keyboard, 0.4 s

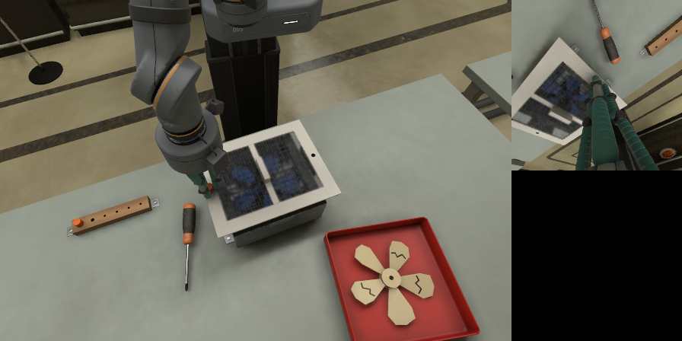R -124 553 283, 0 100 0, -94 0 -35, 17. Base. Camera 687, -4 86 50, 100 4 0

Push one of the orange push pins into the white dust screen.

> f8 x10
